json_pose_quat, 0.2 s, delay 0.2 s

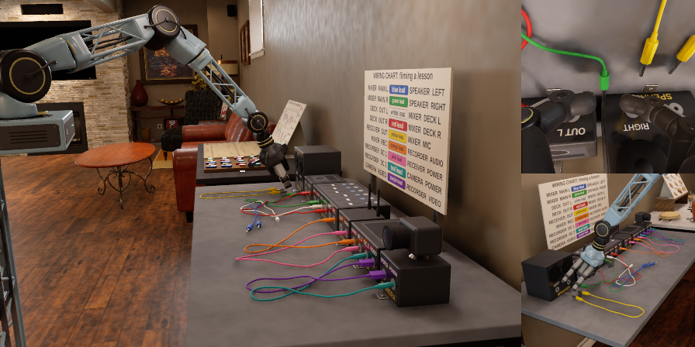R 910 304 53, 44 3 -90, 17 98 12, 26, tips 0 -25 158, 30 125 156, 0 23 160, -30 125 157. Camera 285 -1398 469, 29 94 -20, 95 -30 -3
{"arm": {"position": [0.910, 0.304, 0.053], "rotation": [0.222, 0.098, 0.969, 0.037], "gripper": 0.026, "thumb": [0.000, -0.025, 0.158], "index": [0.030, 0.125, 0.156], "middle": [0.000, 0.023, 0.160], "ring": [-0.030, 0.125, 0.157]}}

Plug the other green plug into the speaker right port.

{"arm": {"position": [0.914, 0.302, 0.023], "rotation": [0.222, 0.109, 0.968, 0.035], "gripper": 0.025, "middle": [0.000, 0.024, 0.160]}}
